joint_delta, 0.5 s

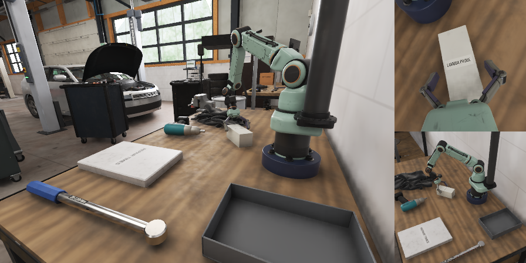R joints 33 57 -17 99 -37 62 30, 215 -161 49, -40 50 -76, 78 63 0, 92. Camera 12 616 305, 44 -84 -31, -89 -46 -4

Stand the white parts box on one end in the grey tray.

R497508498503504489495460
